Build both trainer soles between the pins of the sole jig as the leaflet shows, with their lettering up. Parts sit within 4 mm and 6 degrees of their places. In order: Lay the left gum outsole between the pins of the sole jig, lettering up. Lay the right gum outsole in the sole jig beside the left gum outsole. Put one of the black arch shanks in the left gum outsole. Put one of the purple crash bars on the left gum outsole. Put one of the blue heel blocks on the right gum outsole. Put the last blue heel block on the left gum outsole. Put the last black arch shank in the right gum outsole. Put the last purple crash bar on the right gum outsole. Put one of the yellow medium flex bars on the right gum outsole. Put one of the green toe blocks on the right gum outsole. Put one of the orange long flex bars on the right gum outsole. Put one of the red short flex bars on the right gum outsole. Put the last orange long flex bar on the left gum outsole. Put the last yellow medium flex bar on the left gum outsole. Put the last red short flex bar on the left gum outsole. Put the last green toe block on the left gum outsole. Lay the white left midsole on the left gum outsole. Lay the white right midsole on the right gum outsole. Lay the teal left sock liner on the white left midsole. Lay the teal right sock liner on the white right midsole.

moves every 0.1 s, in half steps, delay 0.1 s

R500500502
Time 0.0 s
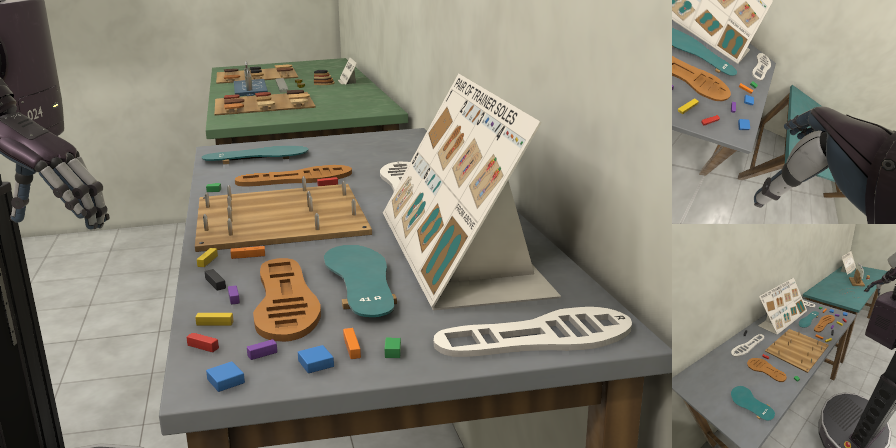C520 R420566450500600500598500482081t513490603i518589604m503590605r489590602l476588586e352477470

hold
Ri501500500r500491501l500498501
Rm501500500r500464495l502480506
R502498502i502500500m502500500r502447472l505455497
Rr502458456l506449473
Rl503469461
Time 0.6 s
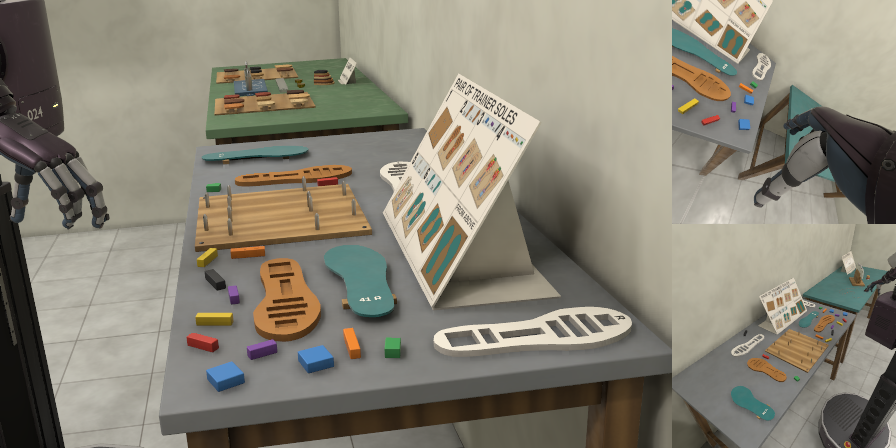C520 R420566450500600500598500482081t513490603i519589604m504590605r489551595l479564591e352477470

Rr501497483l501491472
Rl500500487
Rr500501496l501501495
R500504502
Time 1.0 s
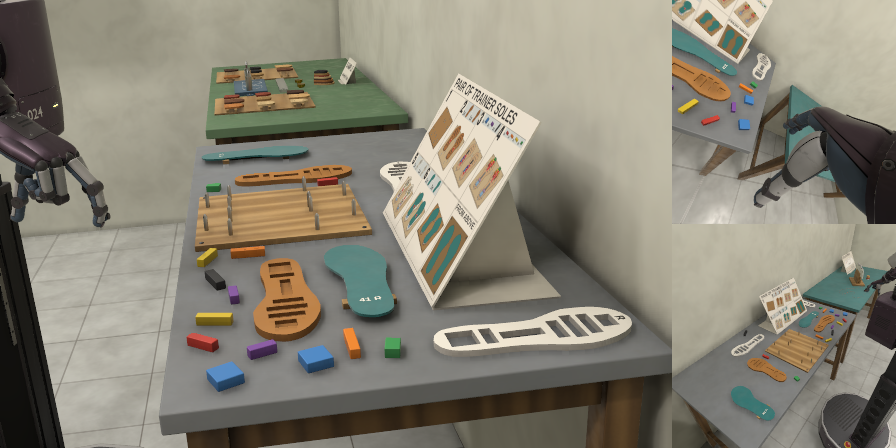C520 R421566450500600500598500482081t513489603i520589604m505590605r492533559l482532553e352477470

R500518502e500520498
R502534502r500500499e500536500
R502546502e500548498
R502552502e501550494
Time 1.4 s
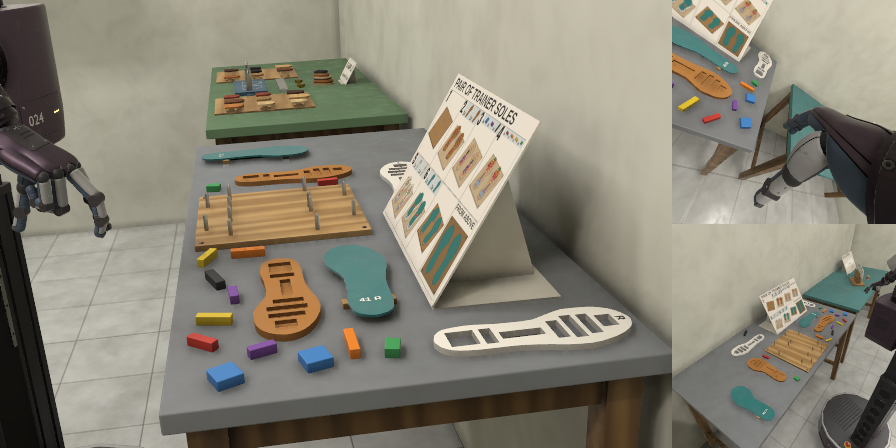C520 R420570450500600500598500482081t513489603i520589604m505590605r492534556l482533550e352481470

R500550502e501548494
R500544502e500544498
R499538504e498542500
R499534504e496540501
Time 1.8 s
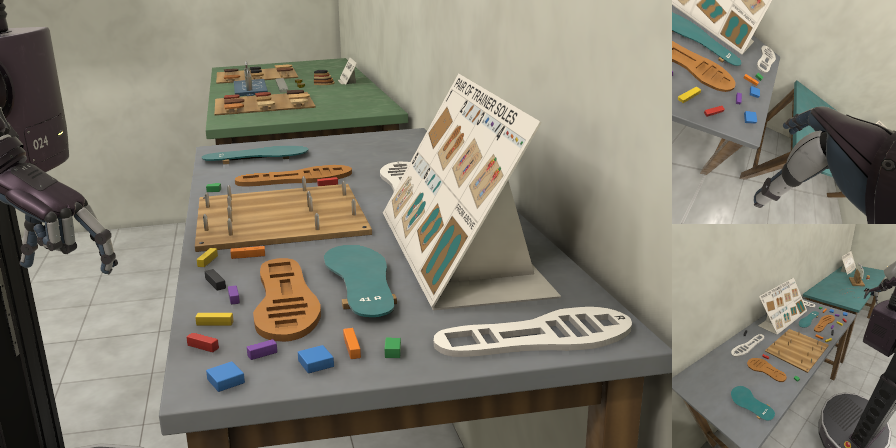C520 R421581450500600500598500482081t513489603i520589604m505590605r492534556l482533550e353490469

R502522502e493532505
hold
hold
R500498502
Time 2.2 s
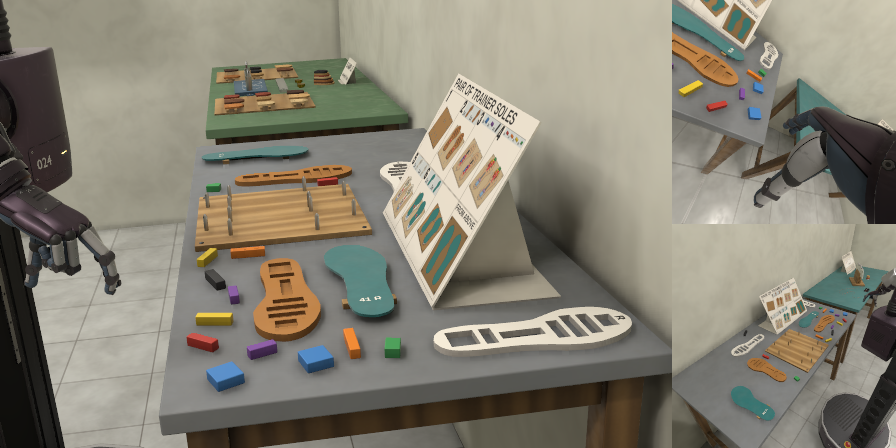C520 R421586450500600500598500482081t513489603i520589604m505590605r492534556l482533550e352497471

hold
hold
hold
R502500500501502496500
R505498497501504490500
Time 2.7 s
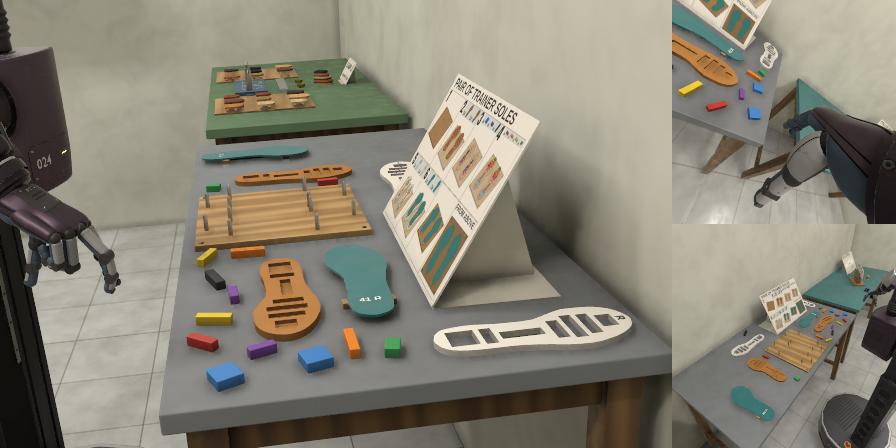C520 R420586450500600500598500482081t513489603i520589604m505590605r492534556l482533550e352497470

R509498493505508482500
R511498492507510477500
R516498488508514471500
R520502489509518467500
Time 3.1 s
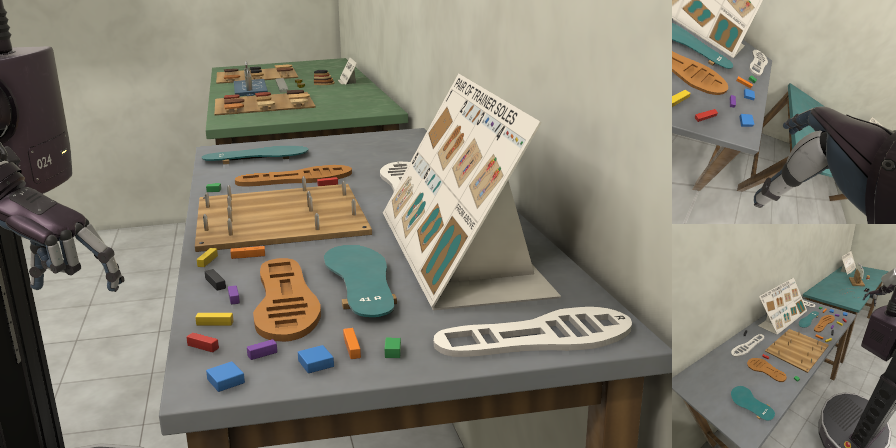C520 R422585449512599503597489477081t513489603i520589604m505590605r492534556l482533550e347501467

R524508489511520465500e452576457
R531514494513520466500e454596453
R538520502514522470500e468606455
R547528513516520476500e486610458
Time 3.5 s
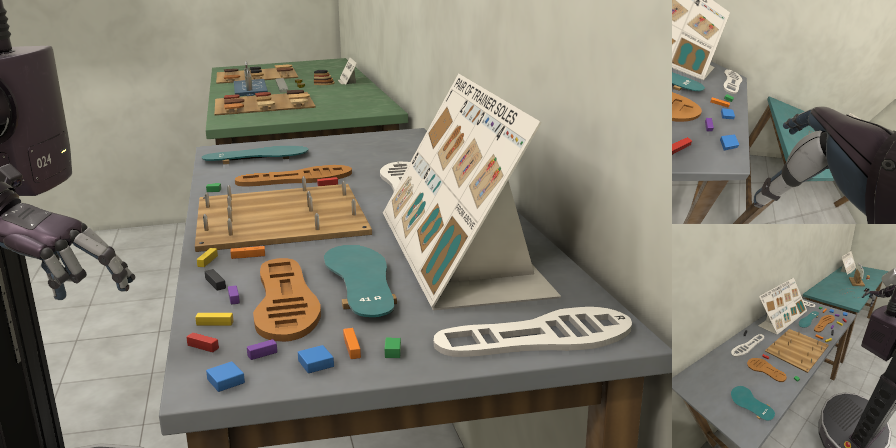C520 R428586446537593508587468462081t513489603i520589604m505590605r492534556l482533550e337517458

R556534530516516484500e510614459
R565536552517510492500e531612464
R572536577516502500500e553608469
R575528598513492508500e574590478
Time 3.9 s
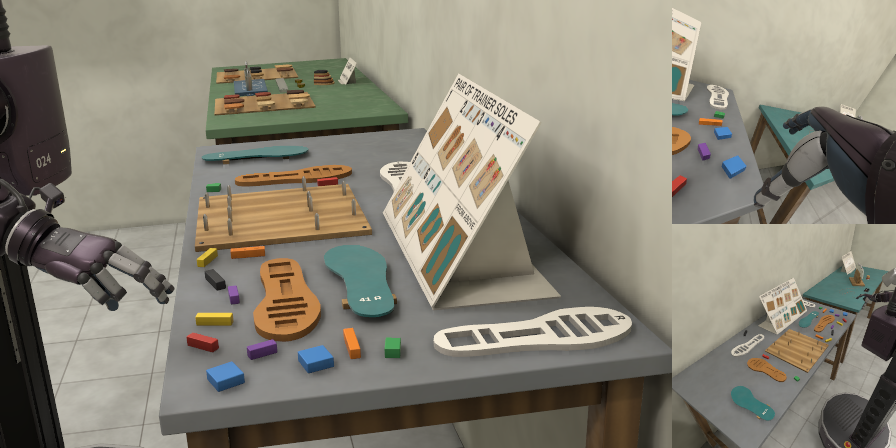C520 R440593452550586514577464447081t513489603i520589604m505590605r492534556l482533550e338540450

R572518614506480513500e591572487
R564510629501472518500e602554493
R551498633493466519500e607528501
R538488631487460522500e610506510
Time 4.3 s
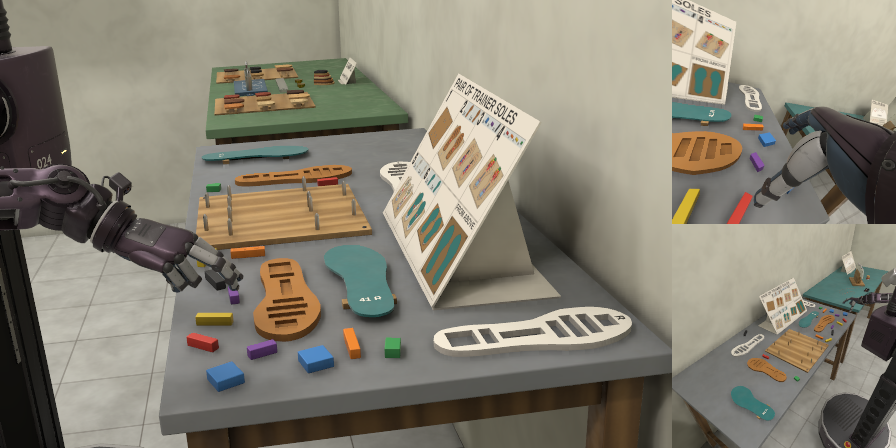C520 R455598476539589525586475455081t513489603i520589604m505590605r492534556l482533550e357557446

R520482624480456523500e603490515
R507480608477458521500e594480522
R497480592473460518500e582472522
R489482575473462516500e570468522
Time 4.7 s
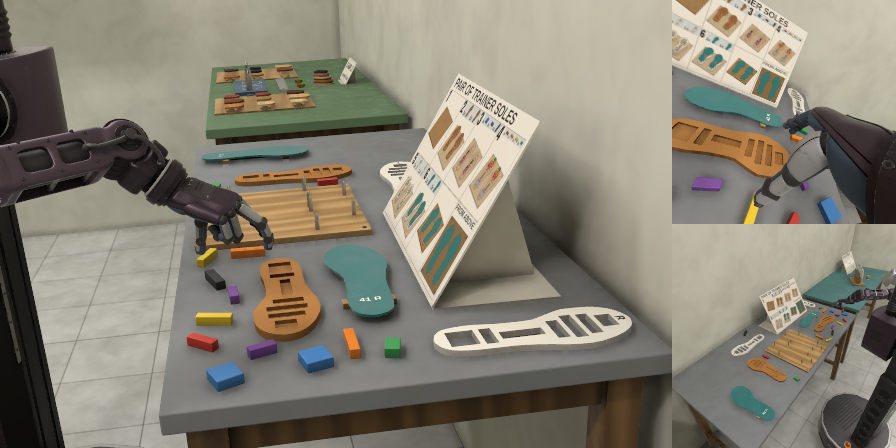C520 R460596502516596521598486486081t513489603i520589604m505590605r492534556l482533550e380556449

R486484557476468515500
R486486540478476511500e538468518
R488490529483482508500
R493492517489488505500
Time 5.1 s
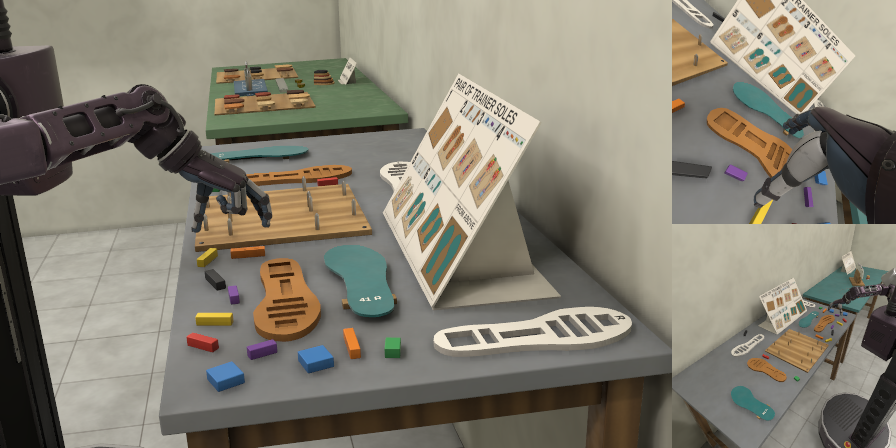C520 R457593514502600504599497512081t513489603i520589604m505590605r492534556l482533550e392549454

R497496508
hold
hold
hold
hold
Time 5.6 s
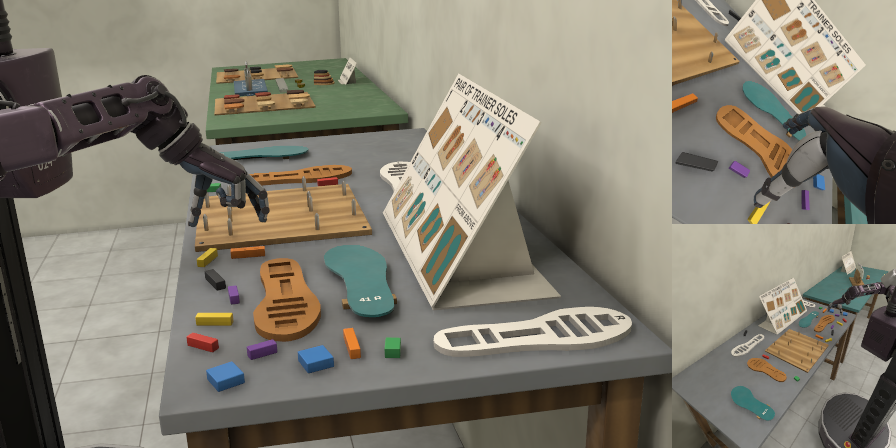C520 R456592516500600500599500517081t513489603i520589604m505590605r492534556l482533550e394548455

hold
R499500504
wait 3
R518514501t500501500m500499500
R543530498500502500500i500498501
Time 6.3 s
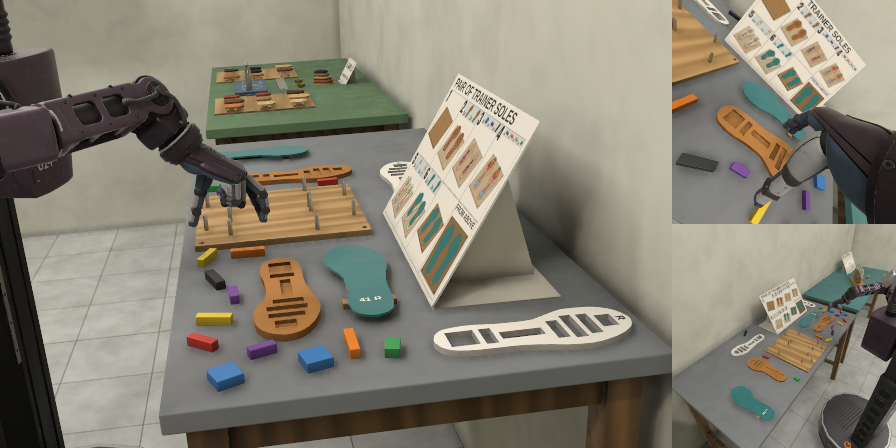C520 R456592516500600500599500517081t513489603i520589604m505590605r492534556l482533550e395548456

R567552496500504500500t500507502i500496501m500495500r500500499l500500499
R579566495500504500500t500501500i500499500m500499500r500500499l500499500
R569564496r500499500e535526523
R547552497500502498500r500500501
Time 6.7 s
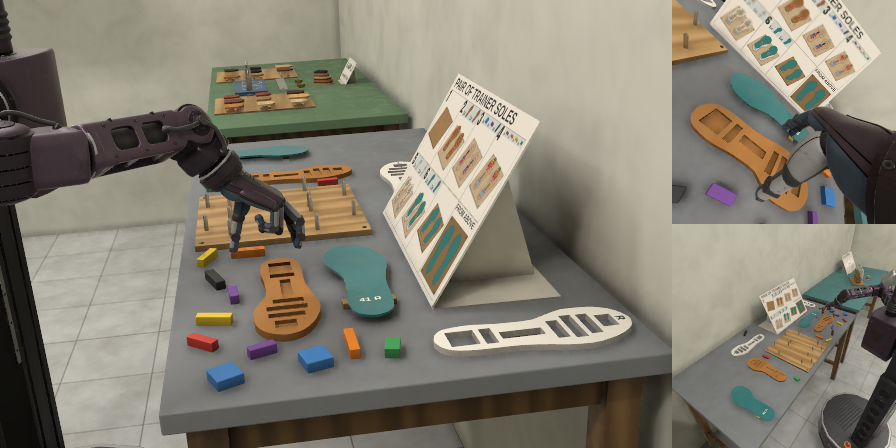C520 R471604515499600500599501515081t513493604i520586605m505587605r492534555l482533550e402553460

R522528499
R506510501t500499500
hold
hold
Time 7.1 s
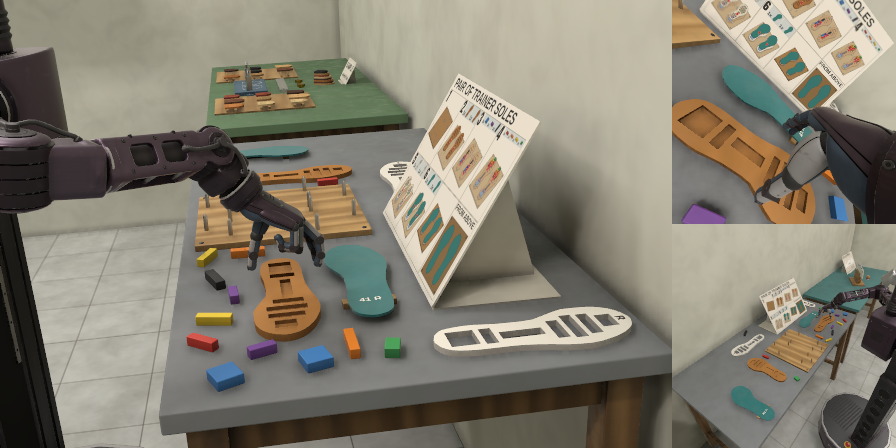C520 R475609514500600500599500514081t513491603i520588604m505588605r492534556l482532550e405556462

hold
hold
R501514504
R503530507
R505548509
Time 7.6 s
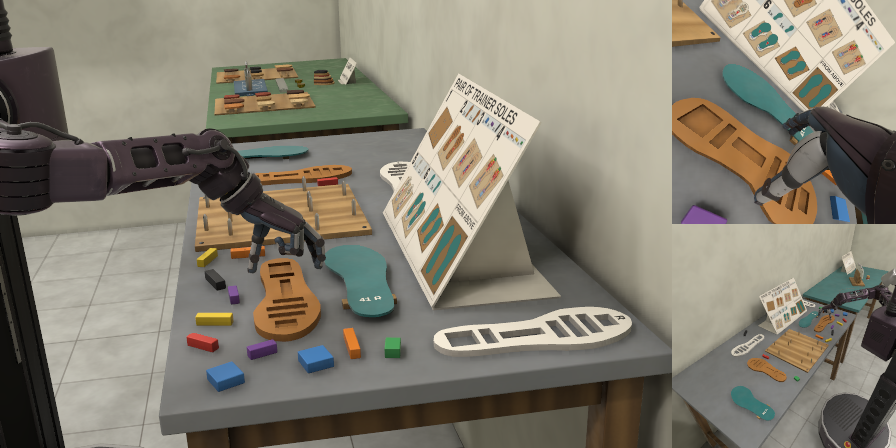C520 R476611514500600500599500514081t513491604i520588604m505588605r492534556l482532550e405556463

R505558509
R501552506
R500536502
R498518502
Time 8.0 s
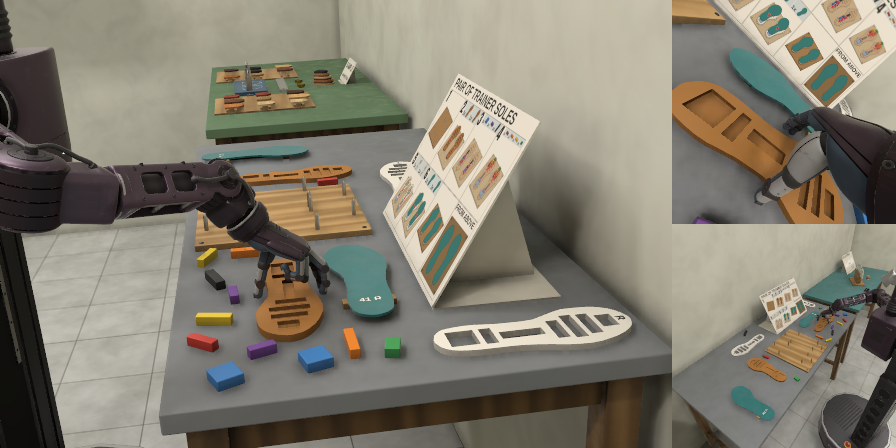C520 R477622515500600500599500514081t513491604i520588604m505588605r492534556l482532550e407563464

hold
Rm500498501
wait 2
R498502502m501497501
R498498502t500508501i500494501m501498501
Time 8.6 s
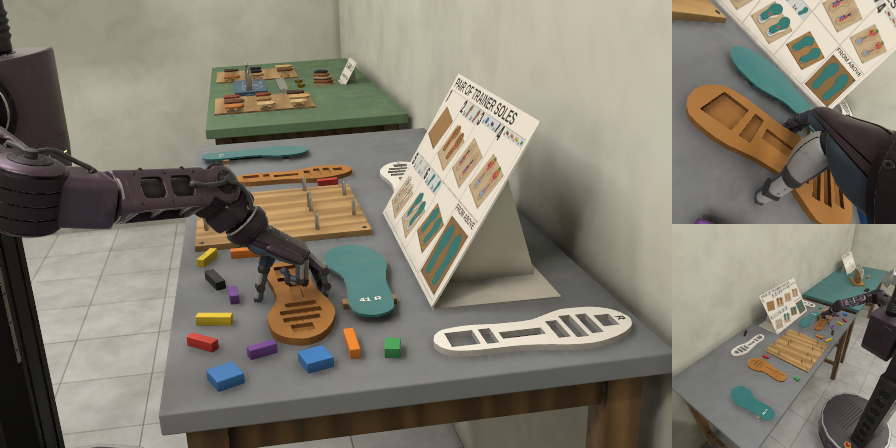C520 R477623515501600500599498514081t513491604i520588604m505589605r492534556l482532550e407564465

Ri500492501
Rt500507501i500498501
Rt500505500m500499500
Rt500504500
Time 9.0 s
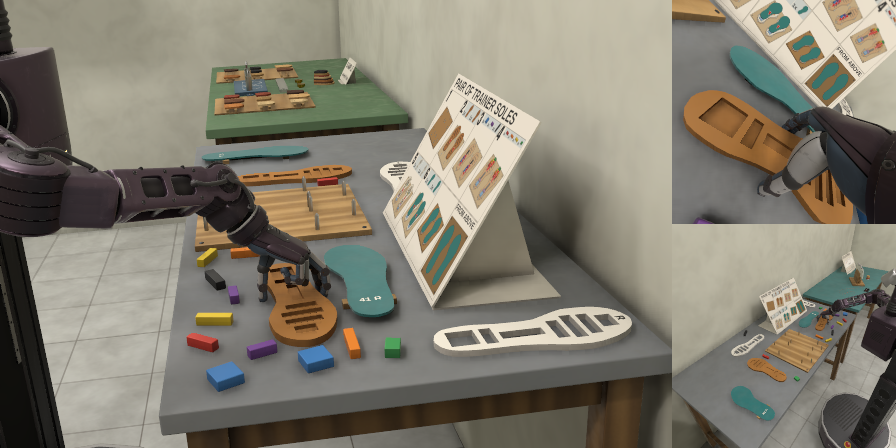C520 R477623515501600500599499514076t513498605i520584605m506589605r492534556l482532550e407564464

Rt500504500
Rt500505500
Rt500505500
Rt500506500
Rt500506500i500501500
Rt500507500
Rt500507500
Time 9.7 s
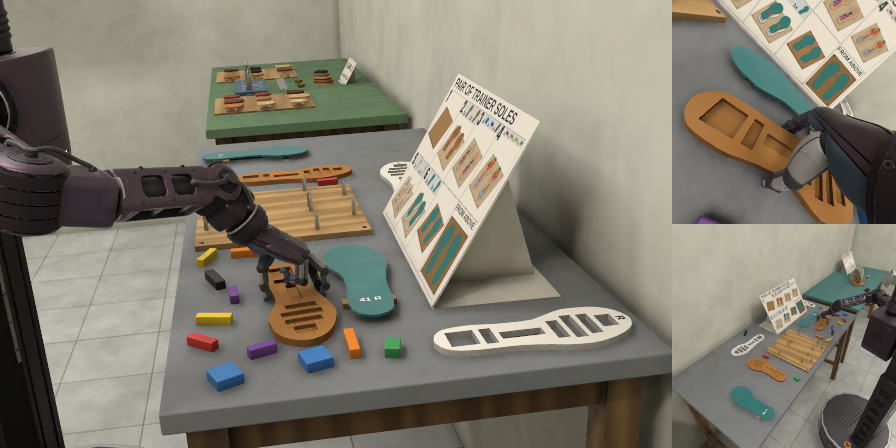C520 R476623515500600500599500514069t513506604i520586605m505588605r492534556l482532550e407563465

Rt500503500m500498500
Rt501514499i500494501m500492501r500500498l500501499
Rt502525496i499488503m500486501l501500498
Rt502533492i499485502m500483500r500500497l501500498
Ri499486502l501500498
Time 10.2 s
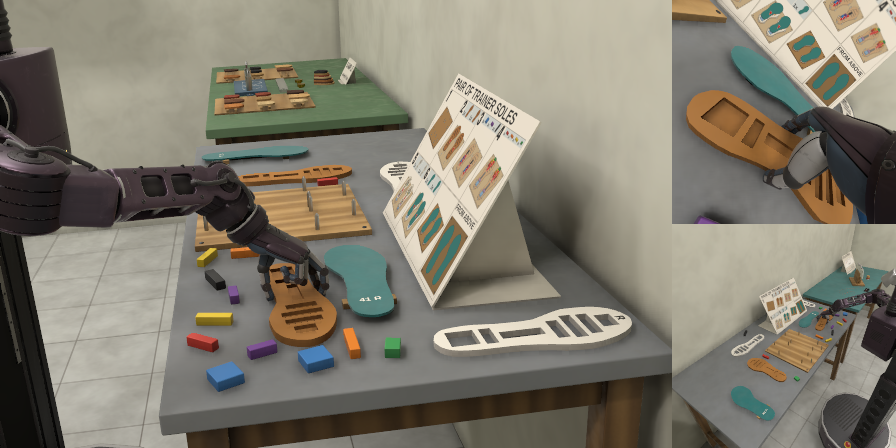C520 R476623515500600500599500514062t513510604i520584606m506586605r492534554l483533549e407563465

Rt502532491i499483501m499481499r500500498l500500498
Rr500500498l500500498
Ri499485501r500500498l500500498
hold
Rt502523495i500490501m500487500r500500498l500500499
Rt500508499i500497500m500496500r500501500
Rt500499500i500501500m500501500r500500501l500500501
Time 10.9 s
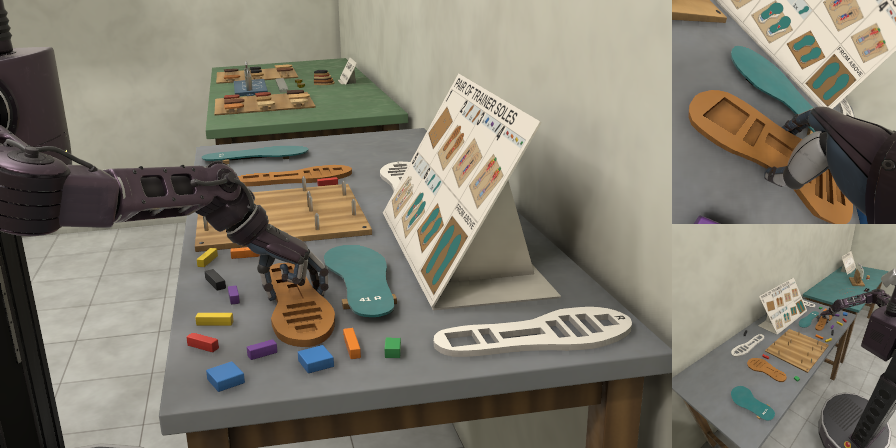C520 R476623515500600500599500514057t513513604i520581606m505584605r492533551l482533546e407563465

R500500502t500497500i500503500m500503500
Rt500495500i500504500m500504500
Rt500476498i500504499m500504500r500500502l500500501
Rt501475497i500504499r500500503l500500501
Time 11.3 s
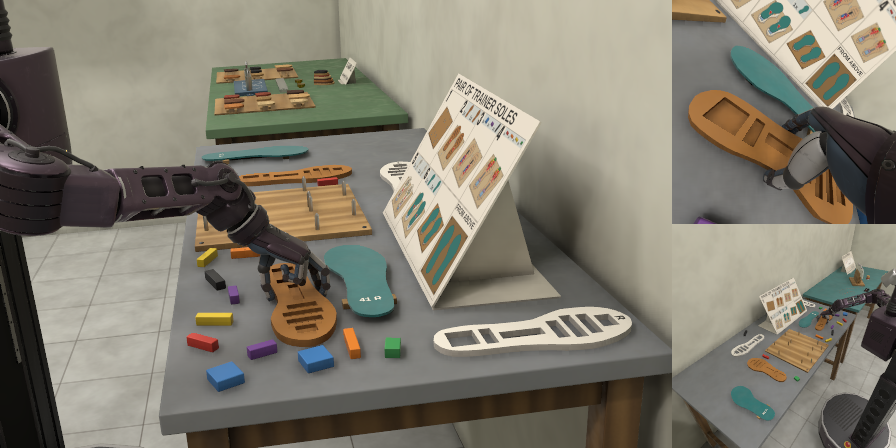C520 R476623515500600500599500514065t513510604i520586605m505588605r492533551l482533546e407563465

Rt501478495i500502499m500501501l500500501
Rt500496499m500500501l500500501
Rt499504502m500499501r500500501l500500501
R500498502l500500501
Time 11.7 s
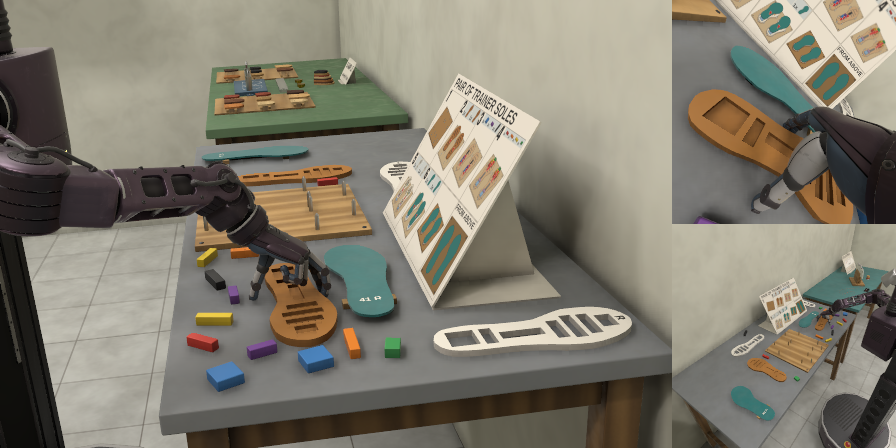C520 R476623515500600500599500514081t513484601i520588604m505590605r492533554l482533548e407563465

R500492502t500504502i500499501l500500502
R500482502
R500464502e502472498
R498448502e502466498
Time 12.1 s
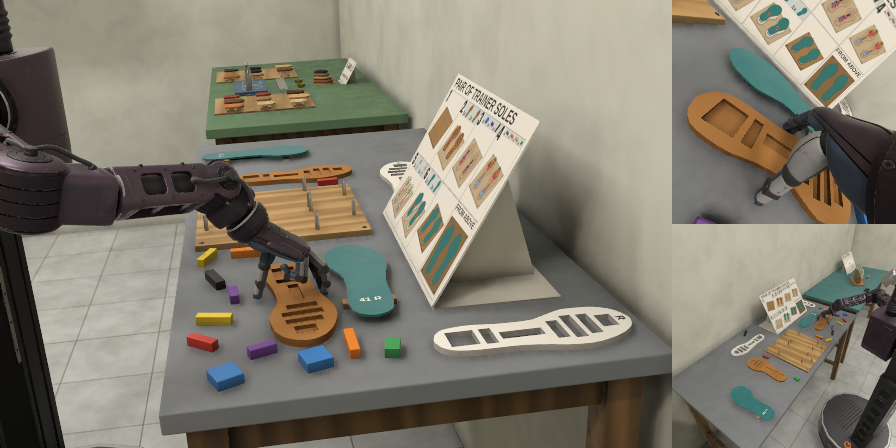C520 R477621515500600500599500514081t513491604i520588605m505590606r492533555l482533550e407563464

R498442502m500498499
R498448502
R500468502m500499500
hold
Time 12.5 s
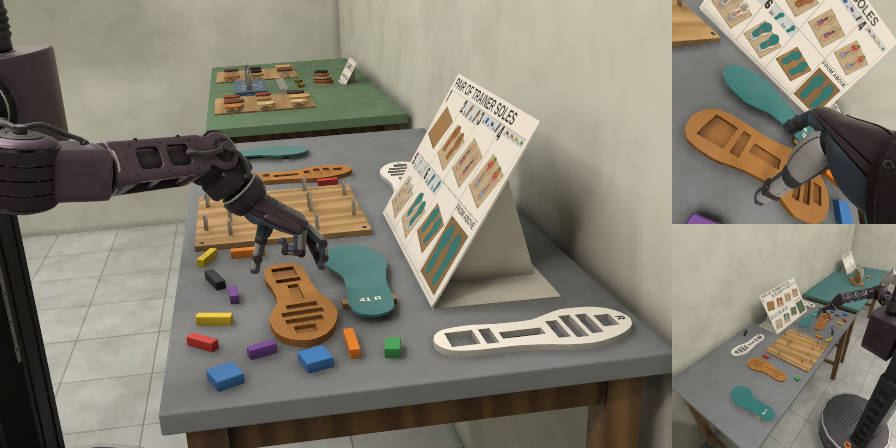C520 R476610515500600500599500514081t513491604i520587605m505588605r492533555l482533550e406556463

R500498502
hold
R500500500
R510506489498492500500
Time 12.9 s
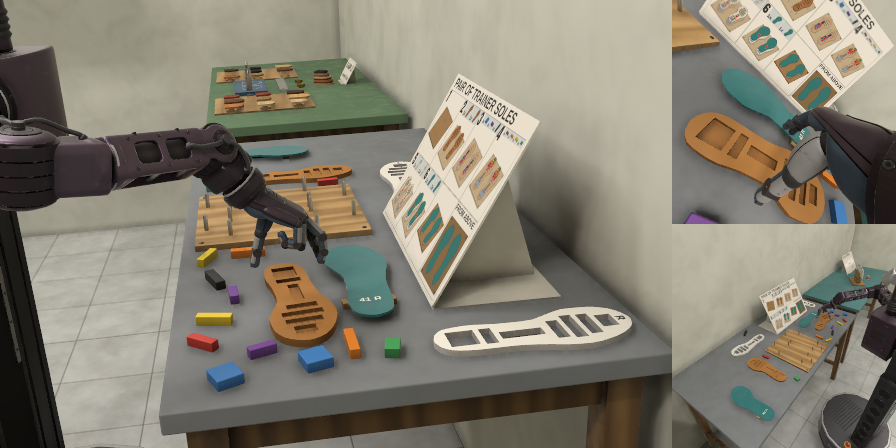C520 R477609515500600500599500514081t513491604i520587605m505588605r492533555l482533550e406556463

R521518479498486500500
R523540479500486500500
R516558484500488500500
R507558493
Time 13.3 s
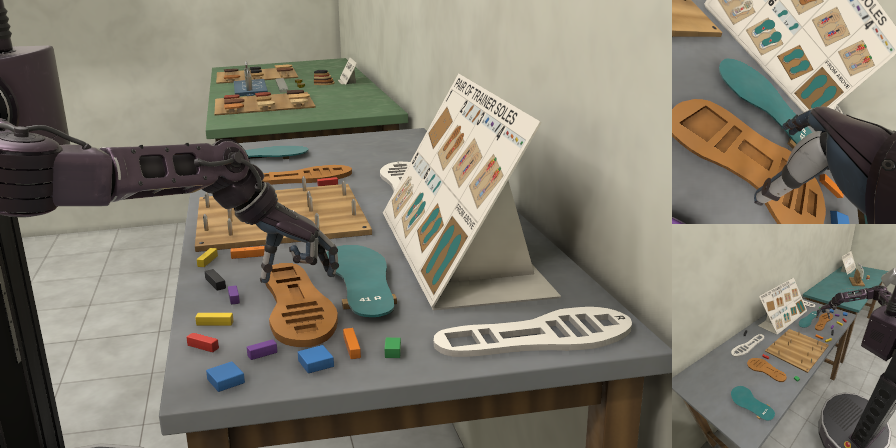C520 R481615511500600500597500523081t513491604i520587605m505588605r492533555l482533550e407557464

R502544498
R498522502500500500500
hold
R497500504
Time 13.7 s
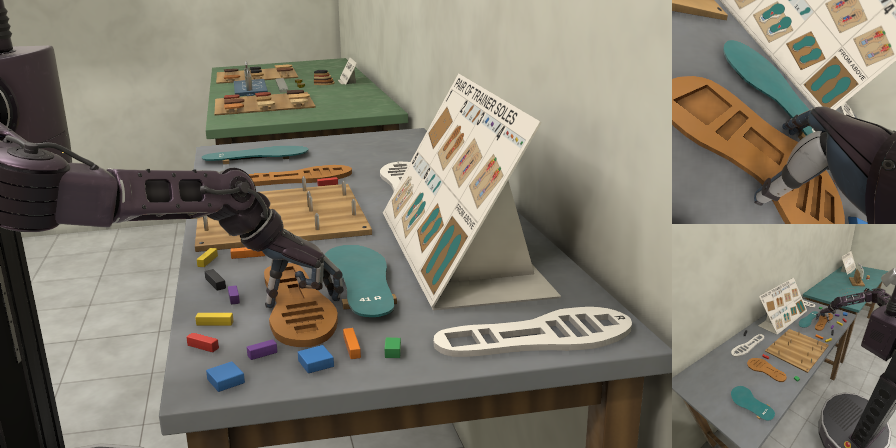C520 R481623510500600500597500524081t513491604i520587605m505588605r492533555l482533550e407562464

Rt500508501i500495501m500495500
hold
Rt500507500i500496500m500495500
Rt500499500i500497499m500495500
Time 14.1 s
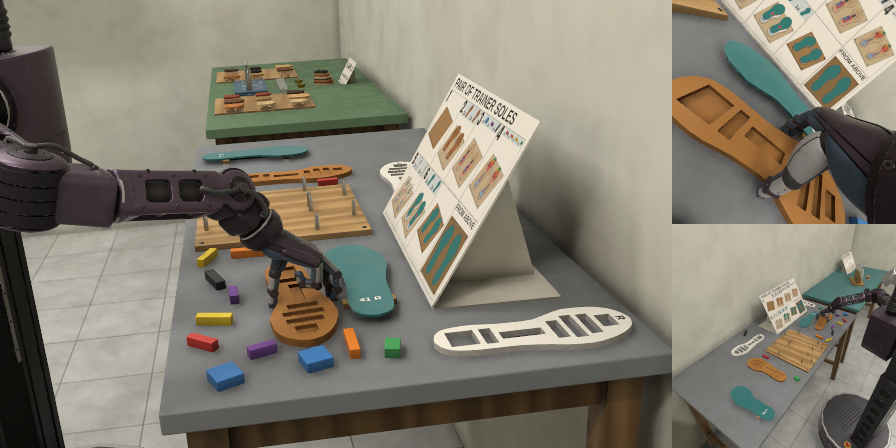C520 R481623510500600500597500524075t513497604i520583606m505585605r492533555l482533550e407562464

Ri500497499m500495500
Ri500496500m500494500
Ri500494500m500494500
Ri500494500m500494500
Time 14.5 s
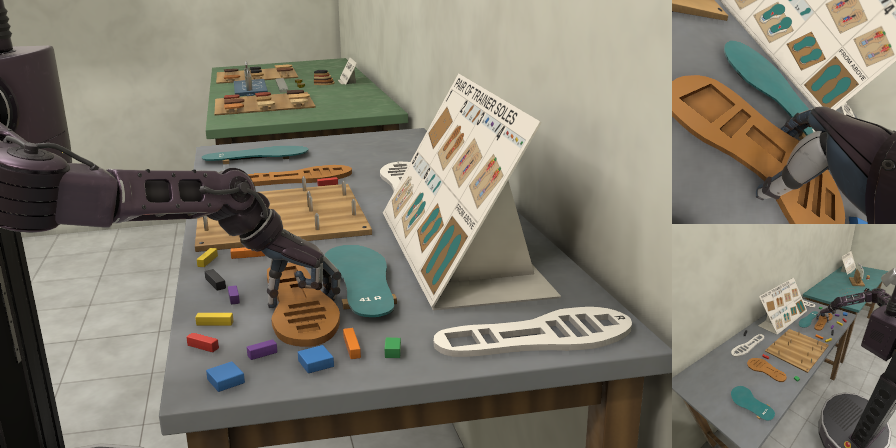C520 R481623510500600500597500524072t513495604i520578605m505580605r492533555l482533550e407562464

Rt500504501i500499501m500498501
Rt500514502i500496501m500495501r500501499l501500499
Rt501526501i499490500m500490499r500500498l501500498
Rt501532499i499485499m500484498r500500497
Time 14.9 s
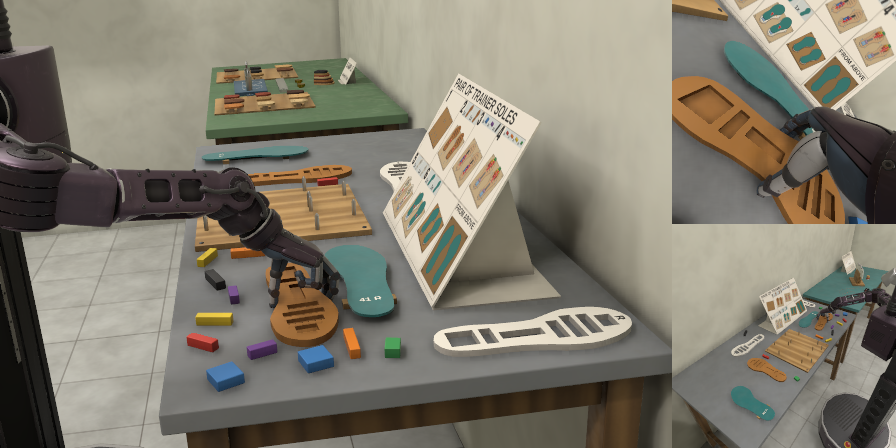C520 R481622510500600500597500524066t513498605i520576606m505578605r492534554l482533549e407562464

Ri499484499l501500498
Rt501530498i499484499m500484498r500500498l500500498
Ri499484499r500500498l500500498
Rr500500498l500500498
hold
R500498502r500500498l500501498
R500480502
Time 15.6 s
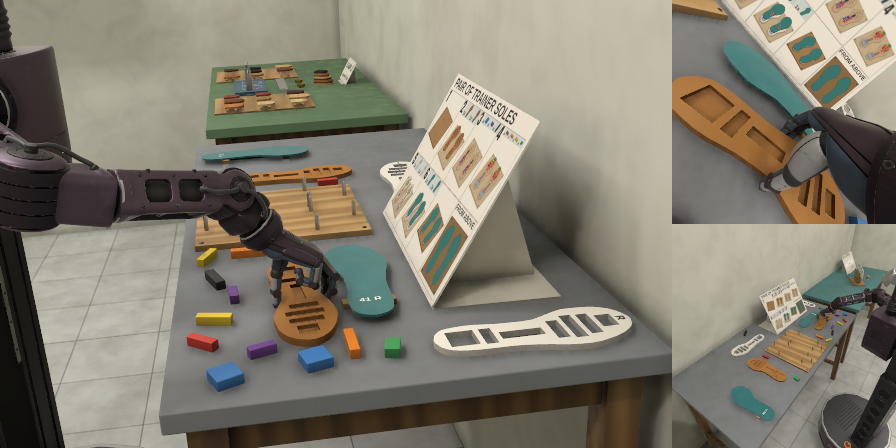C520 R481623510500600500597500524060t513502605i520573606m505575605r492533550l482533545e407562465

R498454502
R496422499500498500500r499501499l500501499e495456491
R486402496500492500500e486444484
R458412482500476500500
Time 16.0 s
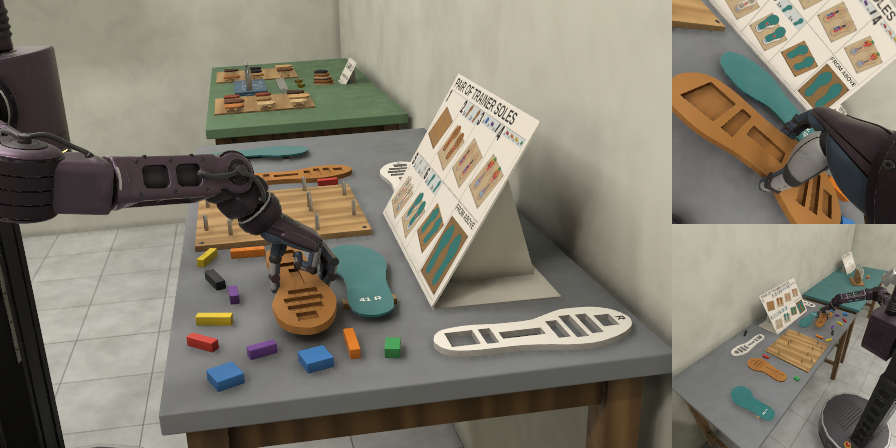C520 R481614510500600500597500525059t513502605i520573606m505575605r492534548l482534544e406558463

R426436467500456500500
R404466454500442500500r500501499
R398490453500438500500
R409502458500444500500
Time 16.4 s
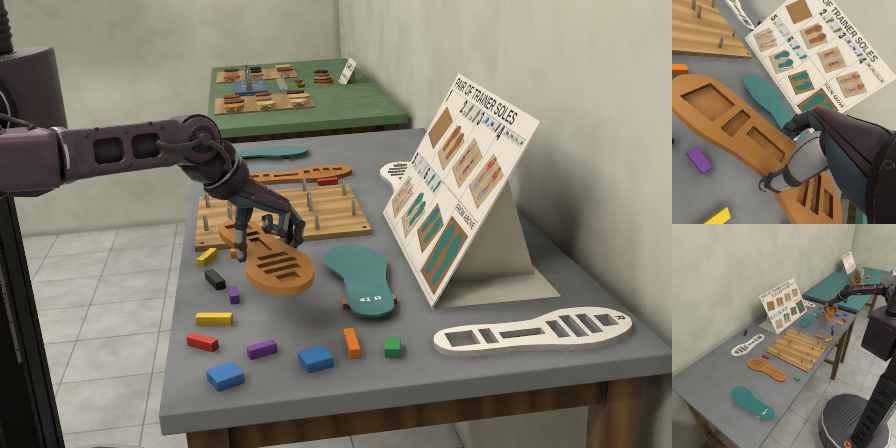C520 R468600504500600500586500551059t513502605i520573606m505575605r491534548l482535543e393551454

R428504467500454500500
R458504484500472502500
R484502496
hold
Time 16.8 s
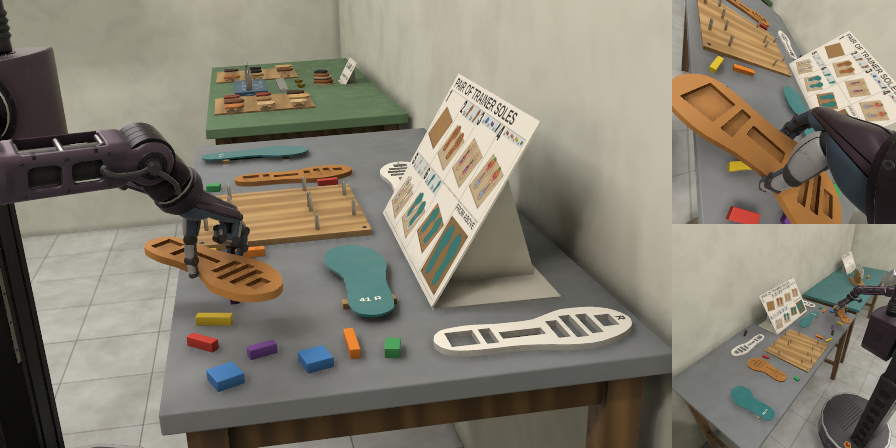C520 R453601497501600500565500576059t513502605i520573606m505575605r492535547l482535543e379553449

hold
hold
B501505500
B503513499
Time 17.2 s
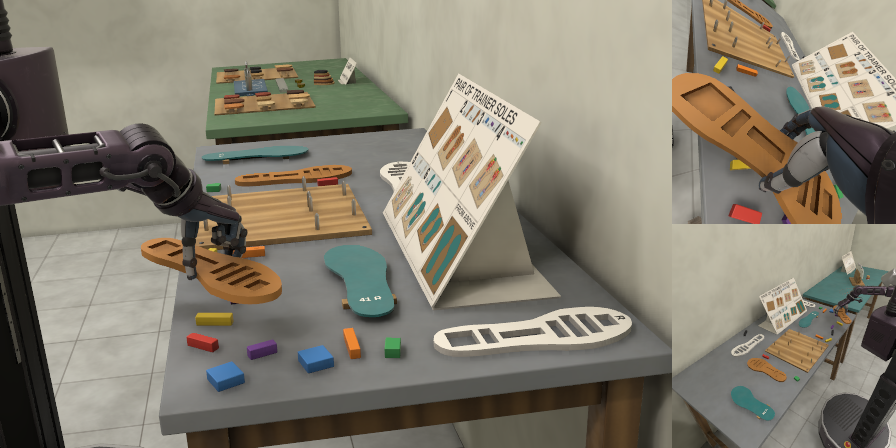C520 R452601496500600500565500576059t513502605i520573606m505575605r492535547l482535543e379553449

B506522499
B508531499
B510539499
B512547498
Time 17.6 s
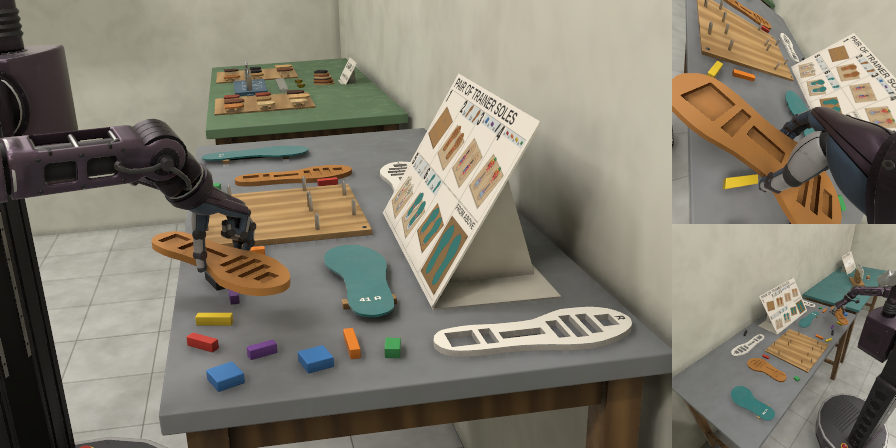C520 R456601504500600500565500576059t513502605i520573606m505575605r492535547l482535543e383553457

B514553498
B515558497
B516562497
B516565497
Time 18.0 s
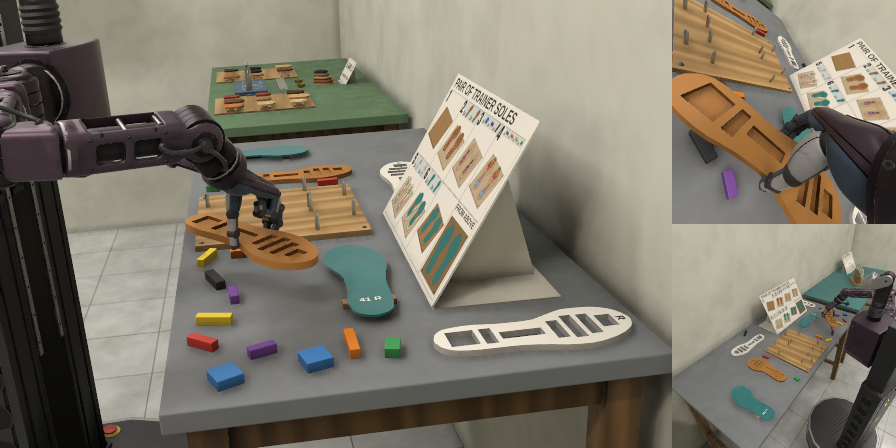C520 R465601525500600500566500576059t513502605i520573606m505575605r492535547l482535543e392553478

B517567498
B517566497
B517566497
B516563497
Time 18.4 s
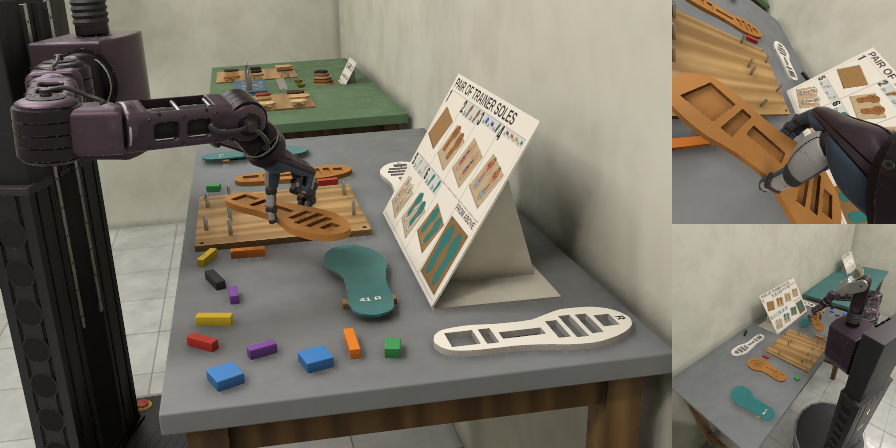C520 R477601551500600500566500575059t513502605i520573606m505575605r492535547l482535543e404553505

B515560498
B514554498
B513549498
B511543498
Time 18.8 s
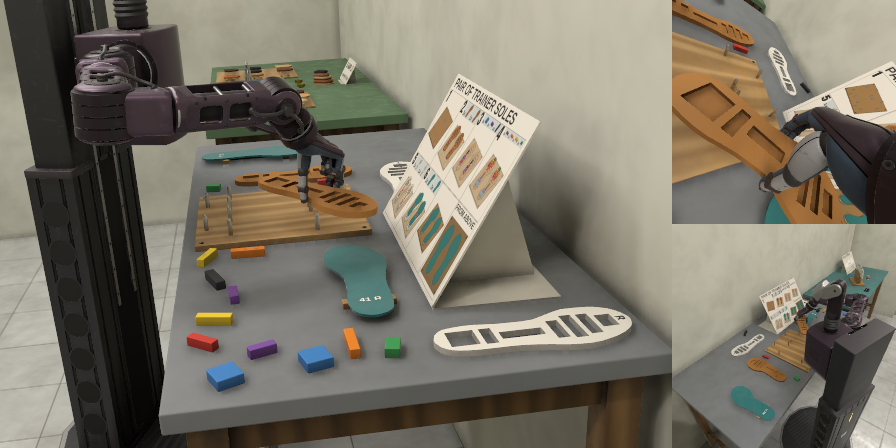C520 R489601575500600500567500574059t513502605i520573606m505575605r492535547l482535543e414553529

B509535499
B507527499
B504517499
B502508499
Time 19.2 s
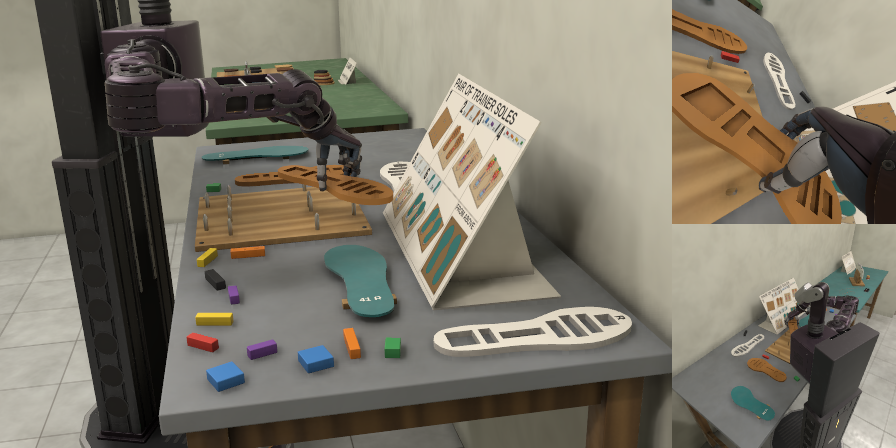C520 R496601589500600500567500574059t513502605i520573606m505575605r492535547l482535543e421553544

hold
hold
Rt501527498i500485499m499486498r500501500
hold
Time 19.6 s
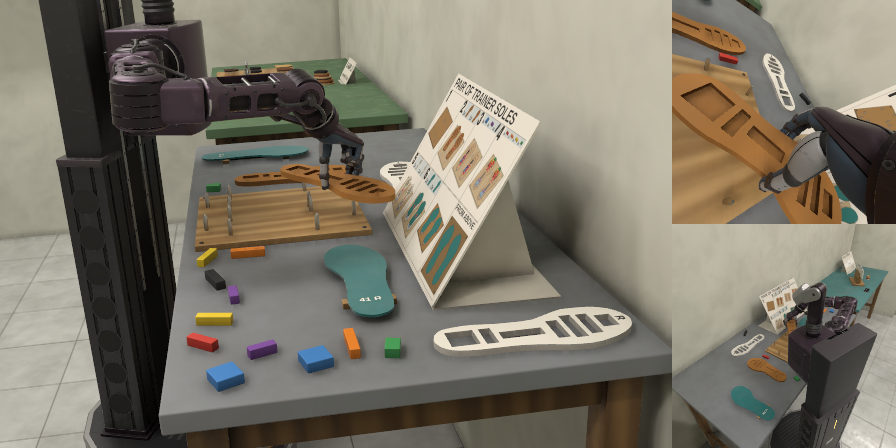C520 R496601590500600500567500574059t513502605i520573606m505575605r492535547l482535543e422553545

hold
hold
hold
R483496518500488500500
